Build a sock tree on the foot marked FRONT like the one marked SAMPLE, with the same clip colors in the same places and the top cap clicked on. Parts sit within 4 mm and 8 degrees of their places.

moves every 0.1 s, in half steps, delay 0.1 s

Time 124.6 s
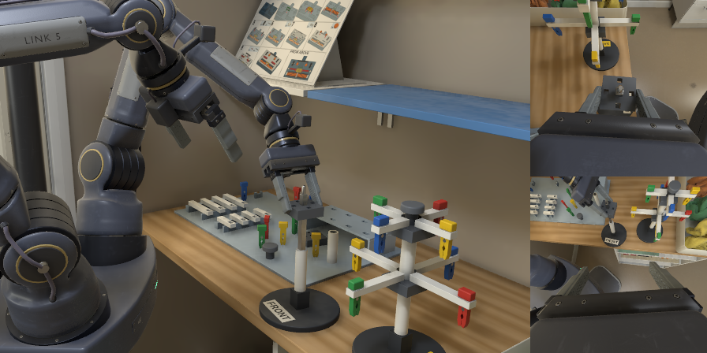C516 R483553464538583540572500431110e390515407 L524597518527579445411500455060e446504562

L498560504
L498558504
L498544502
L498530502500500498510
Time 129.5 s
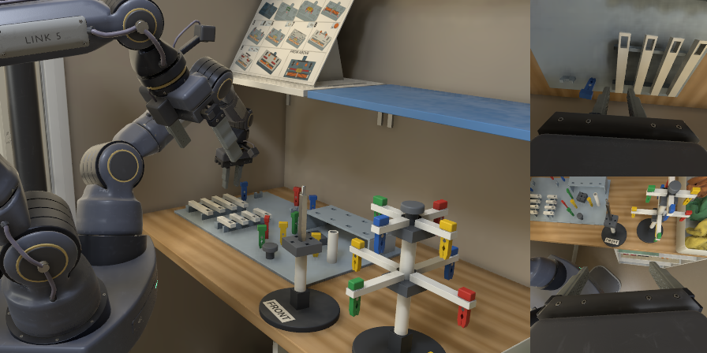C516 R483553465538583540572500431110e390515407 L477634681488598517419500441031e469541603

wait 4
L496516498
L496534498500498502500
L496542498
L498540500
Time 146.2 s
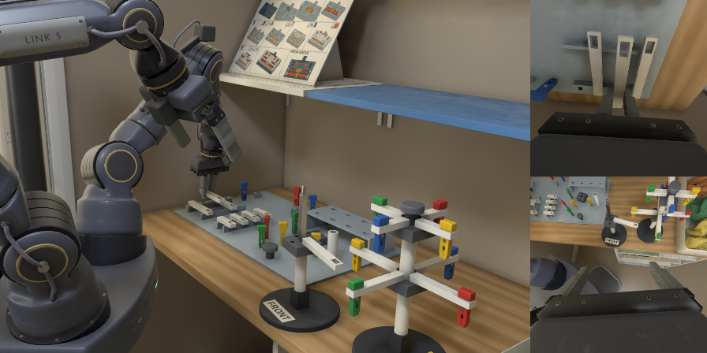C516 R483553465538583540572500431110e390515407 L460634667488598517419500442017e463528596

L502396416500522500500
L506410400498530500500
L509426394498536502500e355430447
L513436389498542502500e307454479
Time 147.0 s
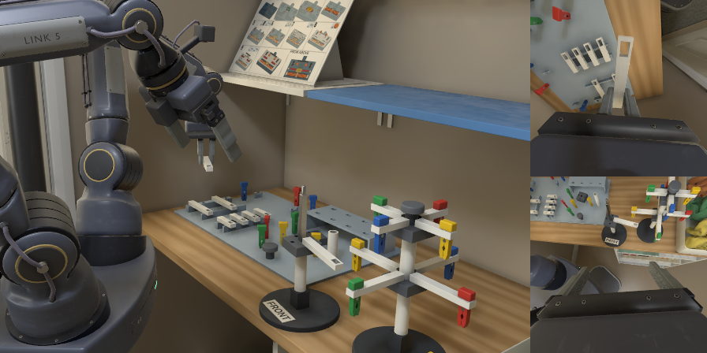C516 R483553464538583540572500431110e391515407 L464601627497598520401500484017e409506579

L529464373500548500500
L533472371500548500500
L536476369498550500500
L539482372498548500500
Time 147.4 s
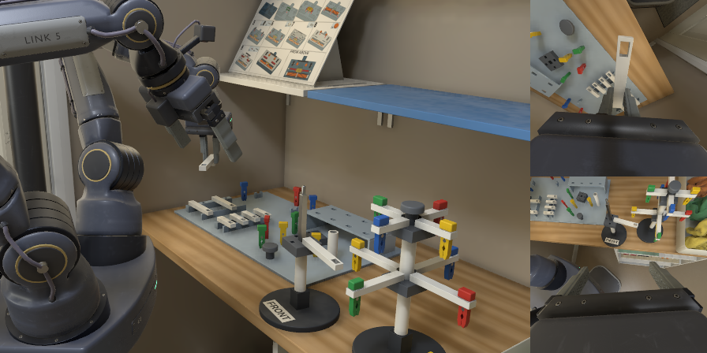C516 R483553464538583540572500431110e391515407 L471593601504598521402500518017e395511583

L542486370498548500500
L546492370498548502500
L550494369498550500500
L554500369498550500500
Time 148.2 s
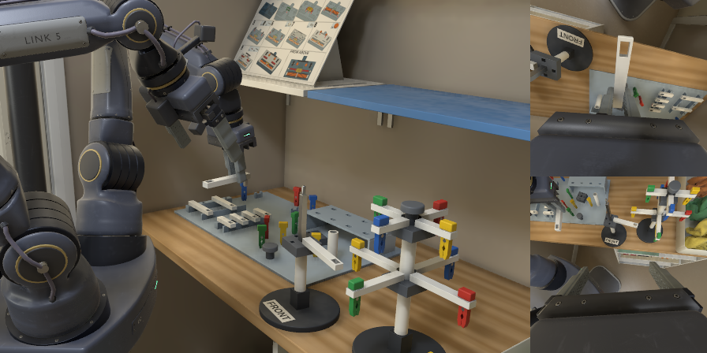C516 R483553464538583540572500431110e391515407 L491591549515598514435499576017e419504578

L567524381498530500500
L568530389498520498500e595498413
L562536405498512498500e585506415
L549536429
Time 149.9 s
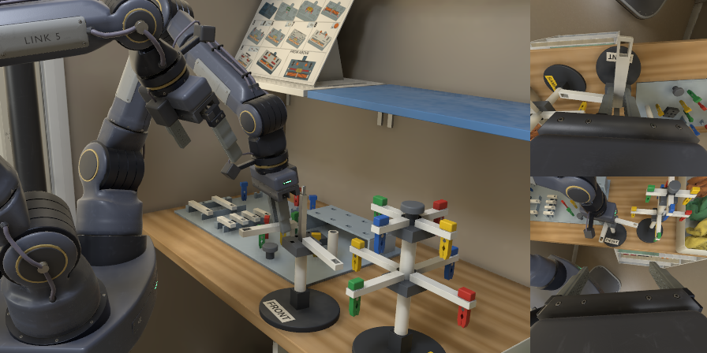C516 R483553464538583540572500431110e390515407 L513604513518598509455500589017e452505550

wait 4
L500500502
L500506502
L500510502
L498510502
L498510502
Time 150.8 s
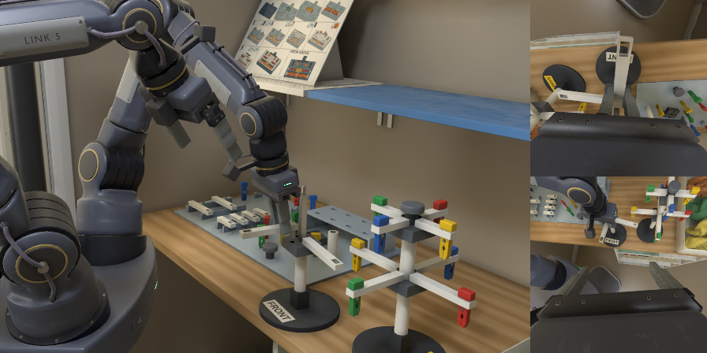C516 R483553464538583540572500431110e390515407 L514606513518598509455500589017e453505550

L498510502
L498510504
L498510502
L498510502
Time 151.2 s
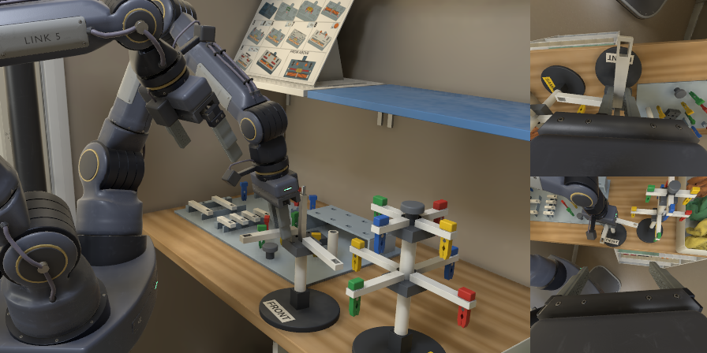C516 R483553464538583540572500431110e390515407 L514608513518598509455500589017e454505549

L498510502
L498510502
L498510502
L498510502
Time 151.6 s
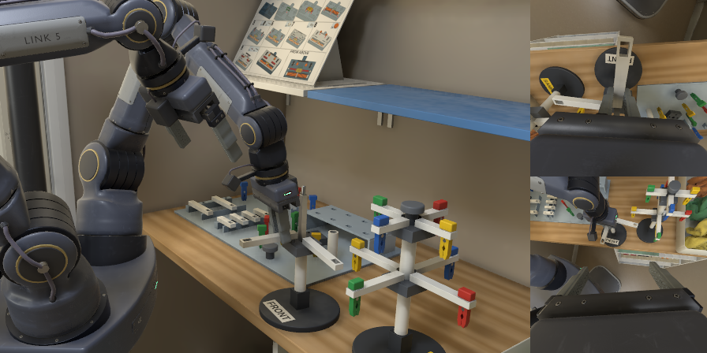C516 R483553464538583540572500431110e390515407 L514610513518598509455500589017e455506548

L498510502
L498508502
hold
hold
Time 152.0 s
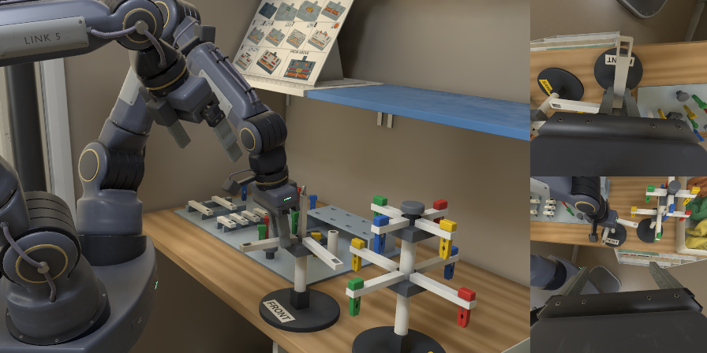C516 R483553464538583540572500431110e390515407 L514612513518598509455500589017e456506547

L498500502500500500510
hold
hold
hold
hold
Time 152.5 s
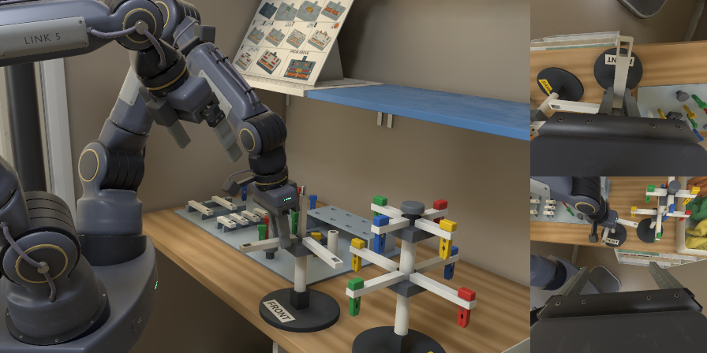C516 R483553464538583540572500431110e390515407 L514612513518598510455500589027e456506547

hold
L498496502
L494478501
L489458505
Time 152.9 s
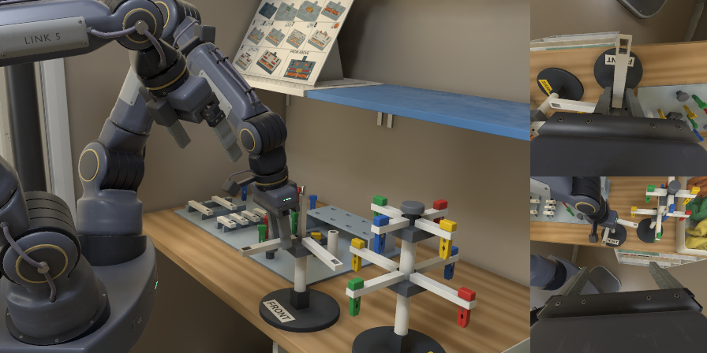C516 R483553464538583540572500431110e390515407 L514612513518598509455500589027e456506547

L483452522
L478458548498498500500
L472474585500492500500
L467490611500486500500
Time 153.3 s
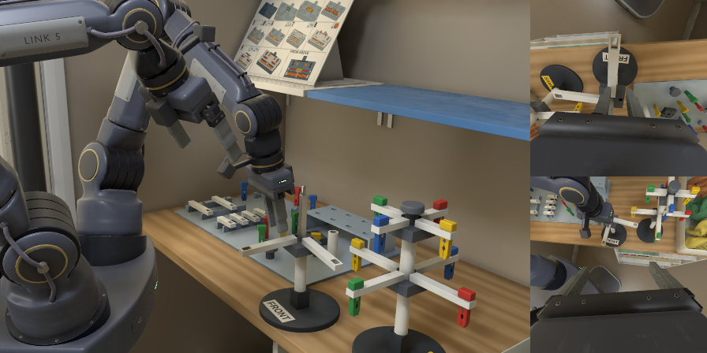C516 R483553464538583540572500431110e390515407 L511604517518598509455500589027e449504554

L463504625500476500500
L462512630500466500500
L462518630500458500500
L465520625500454500500
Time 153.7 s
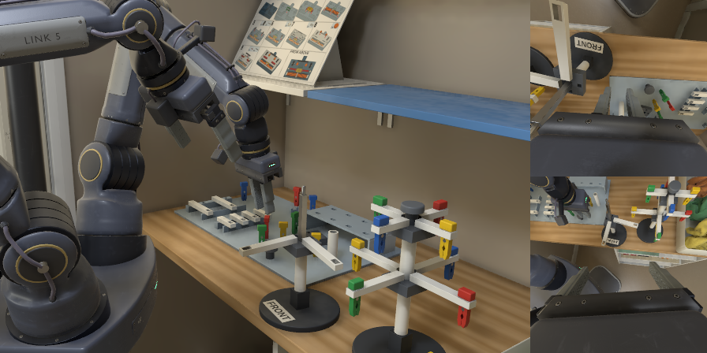C516 R483553464538583540572500431110e390515407 L504604542517598512441501581027e437503567

L465522629502450500500
L465524627502450500500
L465524625500452500500
L465524627500450500503
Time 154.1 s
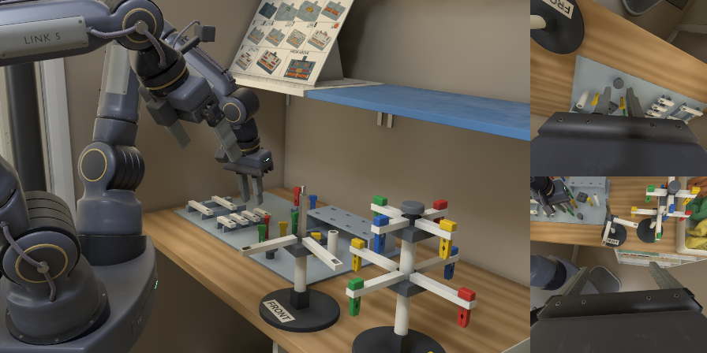C516 R483553464538583540572500431110e390515407 L497608567512598516417501556027e429503573

L465524627502450500500
L463526625502450500500
L463526625502450500500
L465524623500452500500
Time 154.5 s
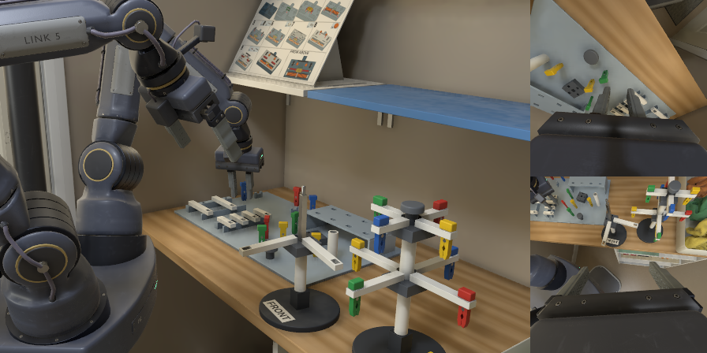C516 R483553464538583540572500431110e390515407 L488615596504598520402500519030e430504575

L465526625500450500500e554510500
L465526623502450500500
L465524621502452500500
L463524623502452500500
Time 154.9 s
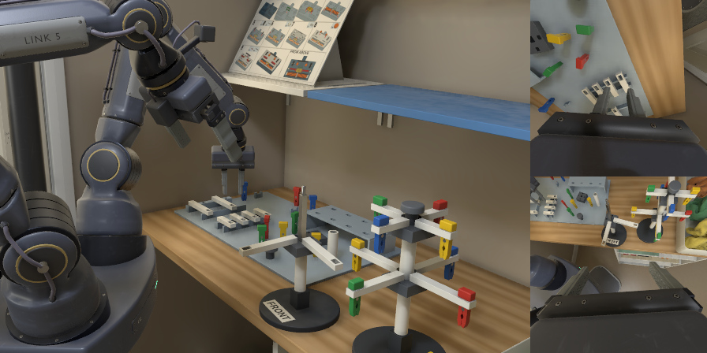C516 R483553464538583540572500431110e390515407 L481620622497598520401500483030e442507577

L463526623502452500500
L463526623500456500500
L467528621500464500500
L468528619502470500500
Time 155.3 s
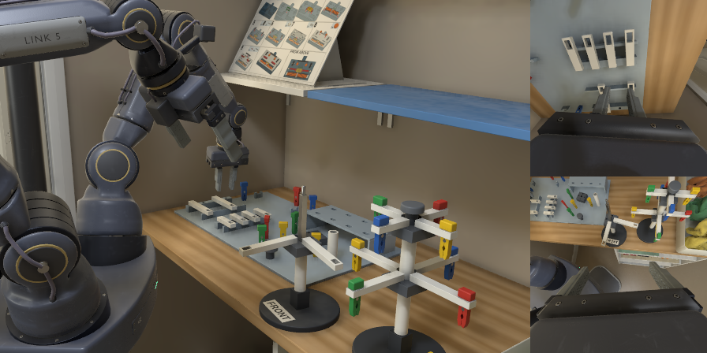C516 R483553464538583540572500431110e390515407 L475625645491598518411500455030e451514585

L473528610502480500500
L479526592500490498500
L488524569
L492518549
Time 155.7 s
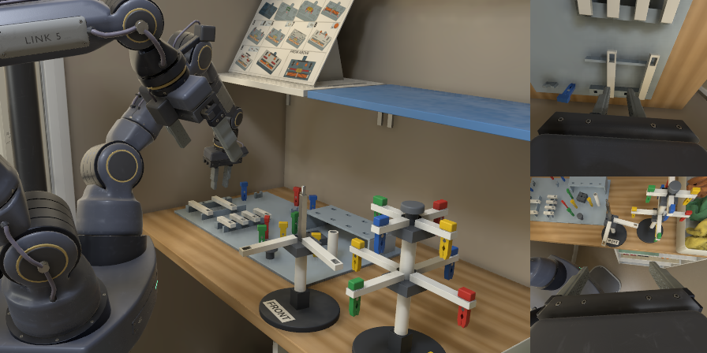C516 R483553465538583540572500431110e390515407 L469631667488598516419500441030e457526598

L497512528502500500500
L499506512
L500502504
hold
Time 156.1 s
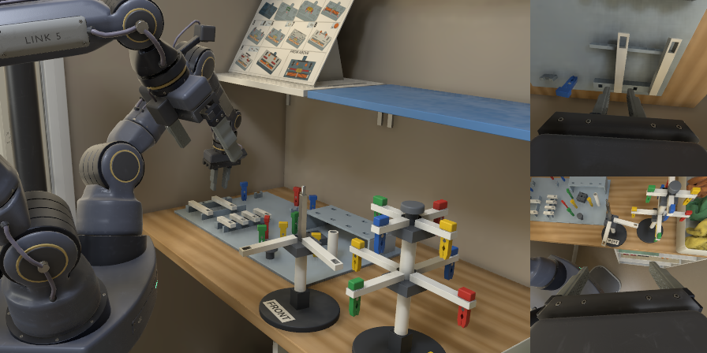C516 R483553465538583540572500431110e390515407 L469634674488598517419500441030e458532603

hold
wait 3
L498498498
hold
hold
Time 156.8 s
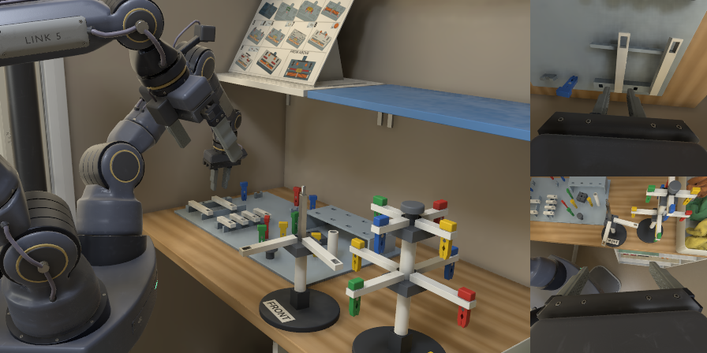C516 R483553465538583540572500431110e390515407 L469634674488598517419500441030e458532603

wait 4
L496518500
L496536500
L498546498
L500540500e517524508
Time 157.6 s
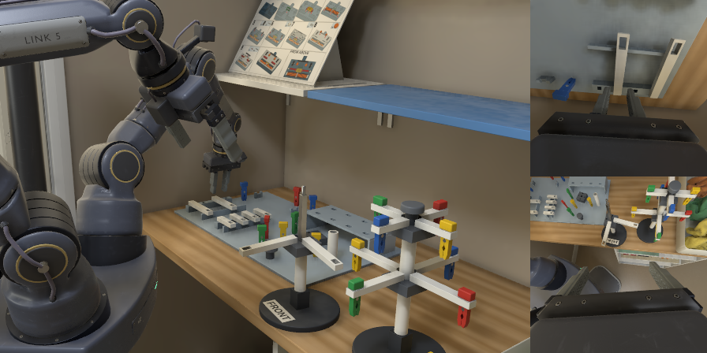C516 R483553464538583540572500431110e390515407 L468638674488598517419500441030e459533604

L498532500
L498522500500500500479
L498512500
hold
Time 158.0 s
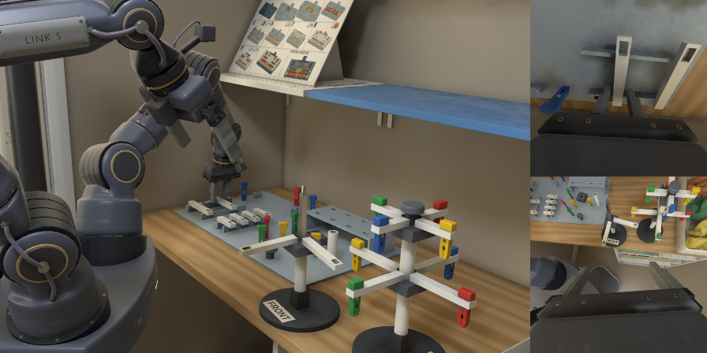C516 R483553465538583540572500431110e390515407 L468645674487598517419500441030e462538606

L498500500
hold
hold
L498496500
L498474500
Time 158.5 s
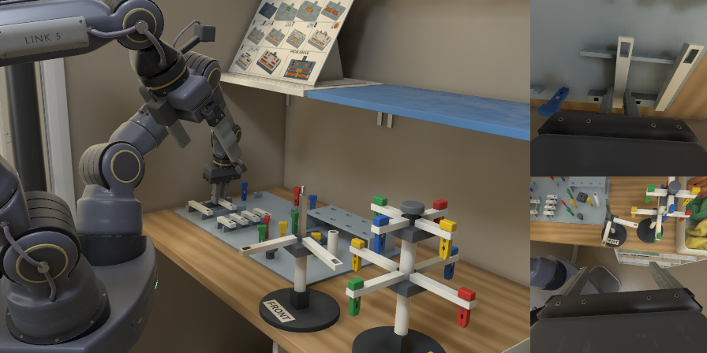C516 R483553465538583540572500431110e390515407 L468645674488598517419500441017e462538606

L500452496
L509440477
L520440450
L534448417500498500500
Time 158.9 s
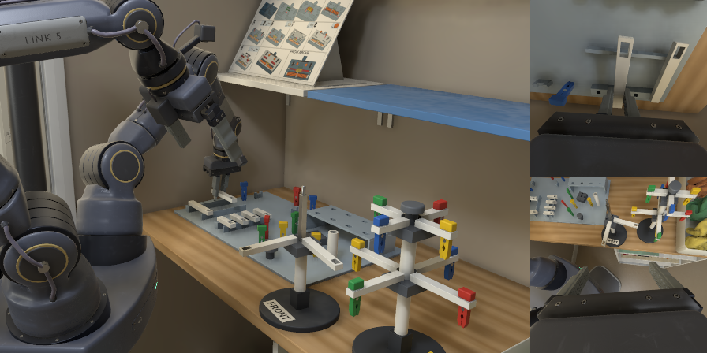C516 R483553465538583540572500431110e390515407 L469637673488598517419500441017e460533602

L545456393500494500500
L551464379500482500500
L551468377500468500500e515460423
L553472375498454500500
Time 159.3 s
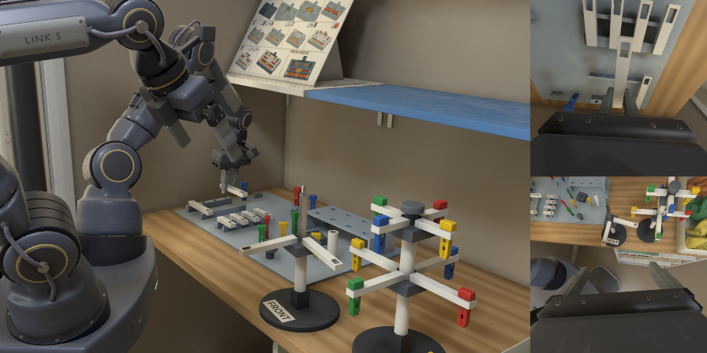C516 R483553464538583540572500431110e390515407 L478628652487598517423501436017e460520589

L553474377498448502500
L550476381498446502500
L551474379500444500500
L551474377500442500500
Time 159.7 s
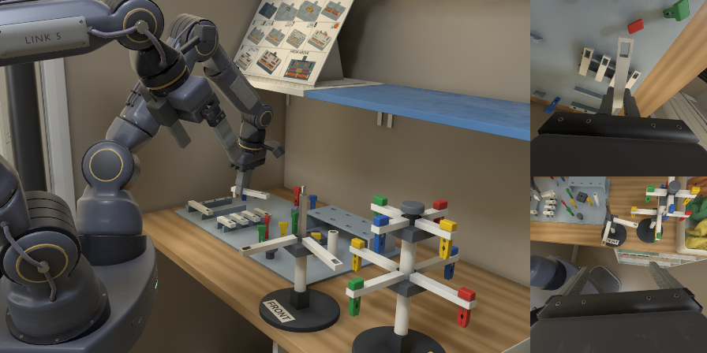C516 R483553464538583540572500431110e390515407 L490622627482598511449500414017e463515574

L553474377500442500500e514492433
L553474379498444500500e516496435
L555472378498444500500e512498435
L552472381498444500500
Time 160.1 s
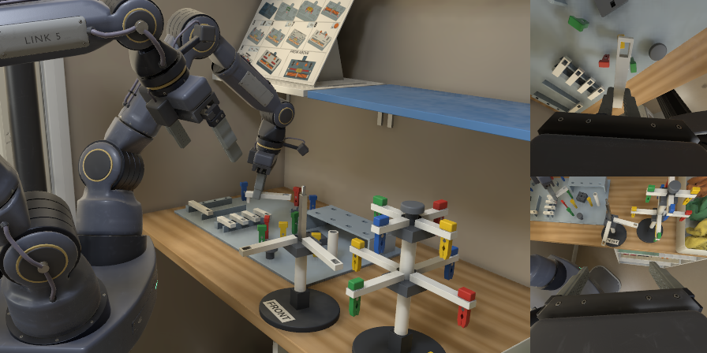C516 R483553464538583540572500431110e390515407 L501617601479598503488501401017e465512560

L553472379500444500500
L553472379500448500500
L553472377498452500500
L553472379498464500500e507508440
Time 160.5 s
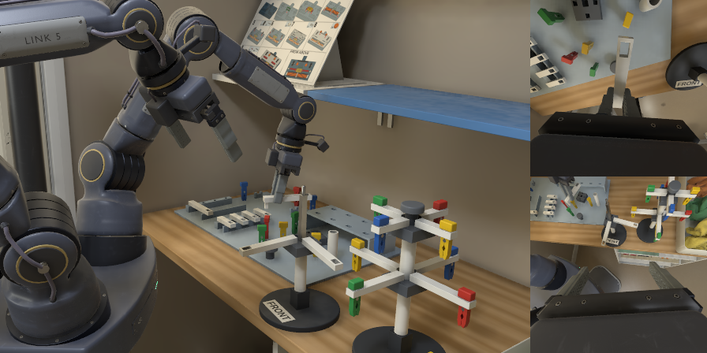C516 R483553464538583540572500431110e390515407 L513611575479598495527501404017e466512547

L553472377498478498500e508510436
L551472377500490498500
L549474377
L544482384
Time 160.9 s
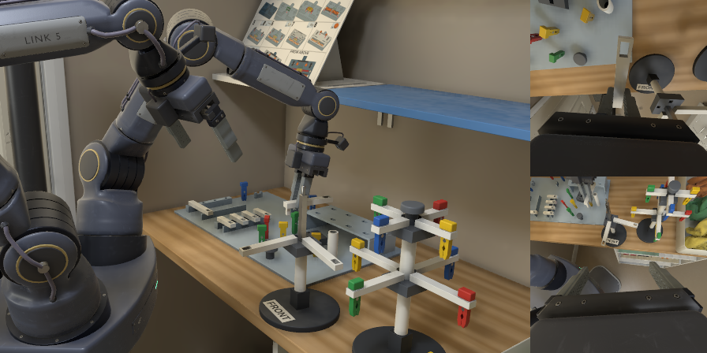C516 R483553464538583540572500431110e390515407 L525604546481598492544501410017e467515532

L537488394498500500500
L526496416
L517504440
L508508467
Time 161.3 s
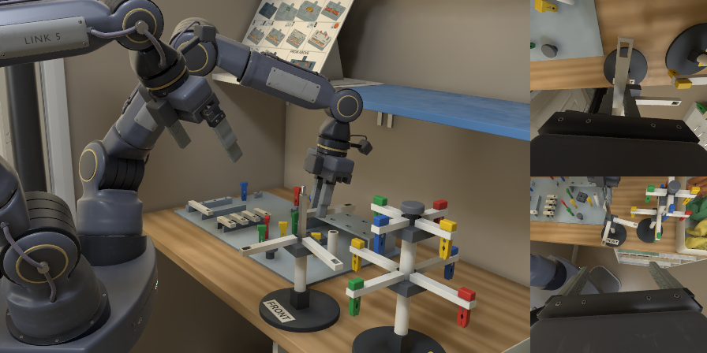C516 R483553464538583540572500431110e390515407 L532603527481598491544501410017e470518525

L502508486
L498506500
hold
hold
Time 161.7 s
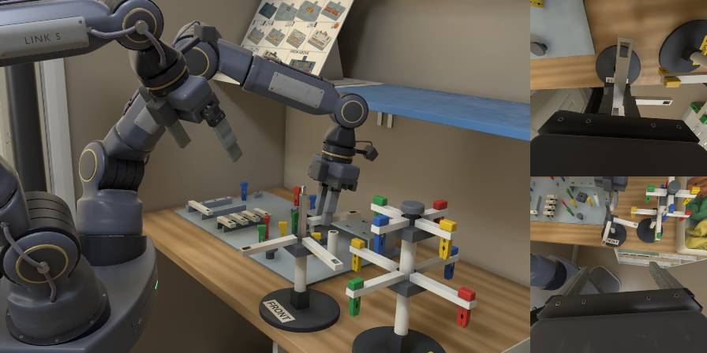C516 R483553464538583540572500431110e390515407 L533604522481598491544500410017e471520523

hold
hold
hold
L497498506
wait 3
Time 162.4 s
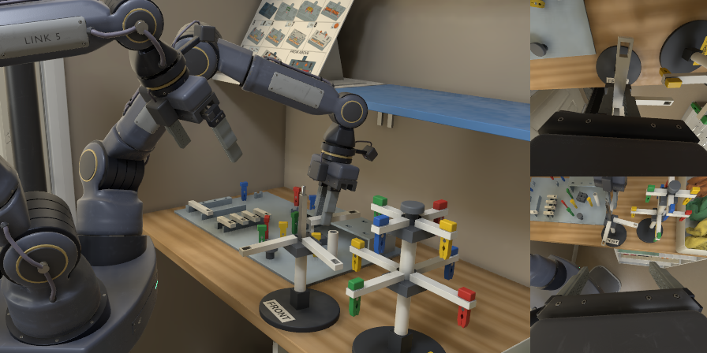C516 R483553464538583540572500431110e390515407 L533604523481598491544500410017e471520524

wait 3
L498502502e503506492
L498506502500498500500
L498510502
L498510502
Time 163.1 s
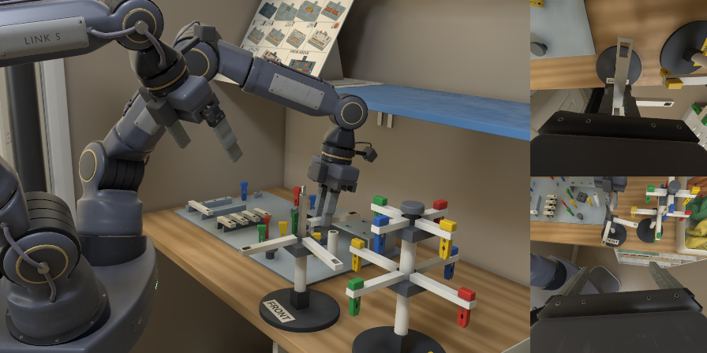C516 R483553464538583540572500431110e390515407 L533605523481598491545500411017e471520523

L498512502
L500510502
L500510502
L498510502
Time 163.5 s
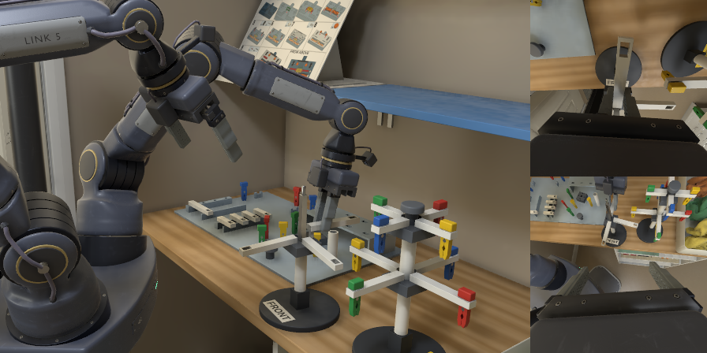C516 R483553464538583540572500431110e390515407 L534608523481598491545500411017e472521522

L498510504
L498510504
L498510502
L498510502
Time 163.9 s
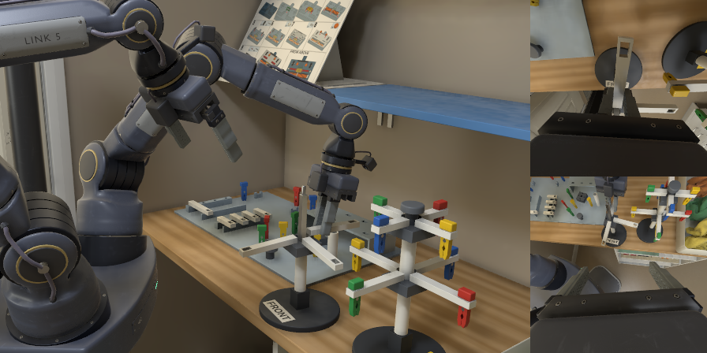C516 R483553464538583540572500431110e390515407 L533610523481598491545500411017e472522522

L498510502
L498510504
L498508502
L498504502
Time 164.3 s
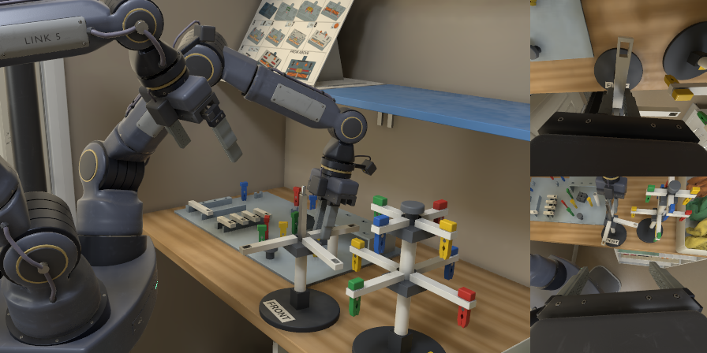C516 R483553464538583540572500431110e390515407 L533612523481598491545500411017e473522522

hold
hold
L498502502500498500510
hold
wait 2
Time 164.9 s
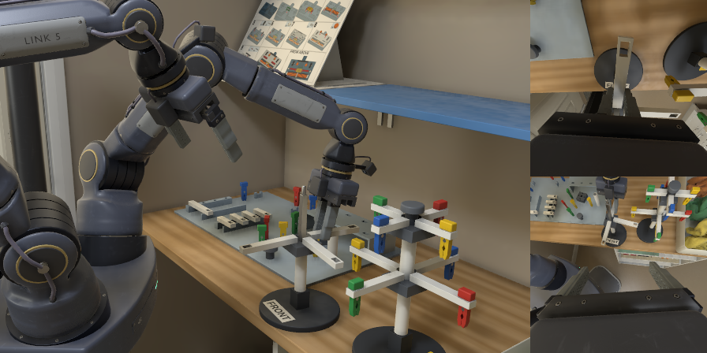C516 R483553464538583540572500431110e390515407 L534613523481598491546500411025e473523522

L500486504
L503464506
L499448522
L487448545500498498500
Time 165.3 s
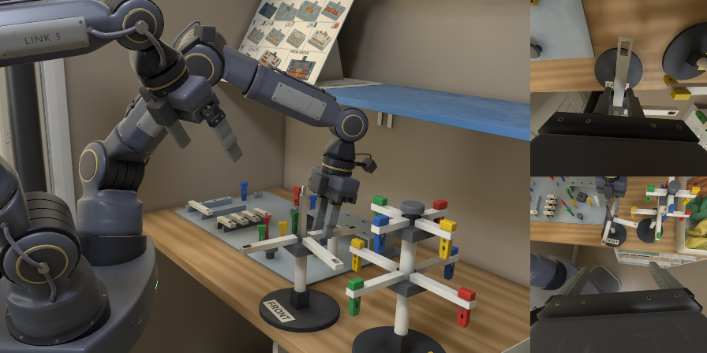C516 R483553464538583540572500431110e390515407 L534610523481598491546501411027e473522523

L467462573500490498500e468466528
L448478597500482496500e460460535
L436494613503472494500
L430504618505462493500
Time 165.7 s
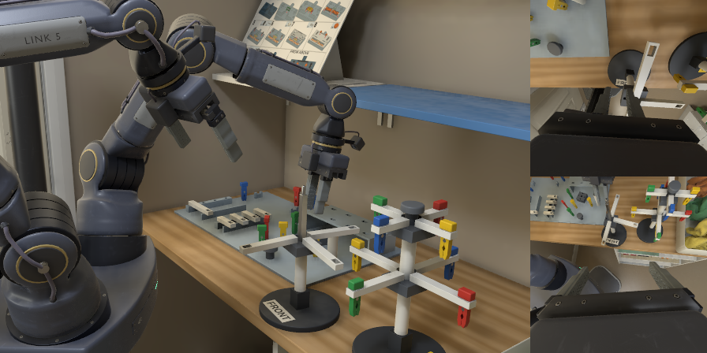C516 R483553464538583540572500431110e390515407 L528602537484598490552500414027e466515529

L430512617509456493500
L432518613509452493500e462476530
L432522615511450493500e469482526
L430522617511450493500e477486527
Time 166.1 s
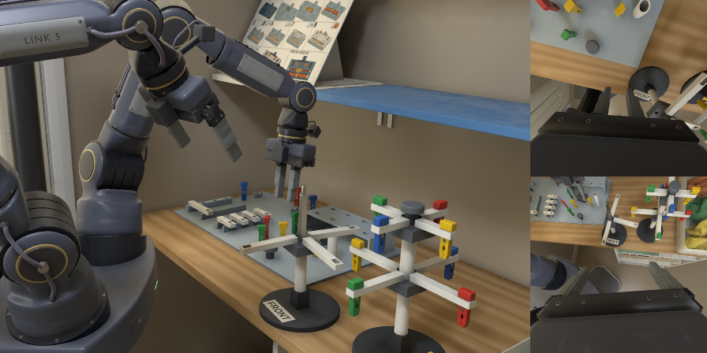C516 R483553464538583540572500431110e390515407 L514604560492599491575500434027e457507538

L432524615511452493503e485492526
L432526617513450495500e495496526
L430526617513450495500e507502527
L430526618512450497500
